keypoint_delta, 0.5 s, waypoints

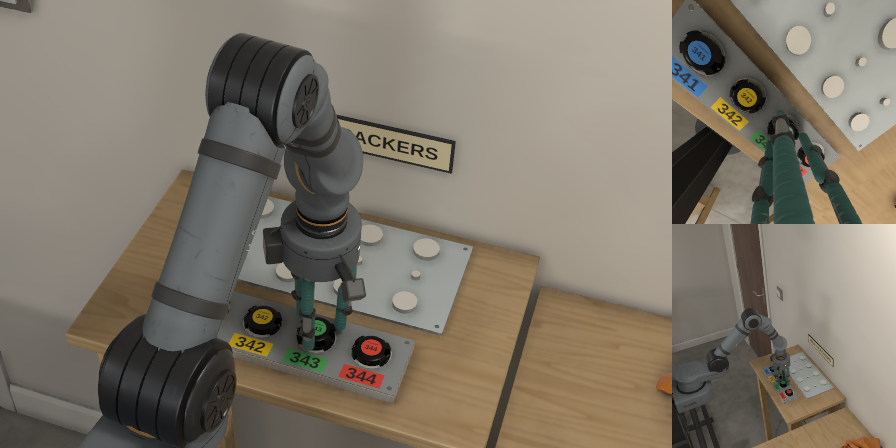R -15 1064 929, -3 100 3, 34 -2 94, 49. Base. Camera 1104, 1 69 73, 100 -1 0

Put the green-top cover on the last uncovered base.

R500507500500501505498501496 B500500500
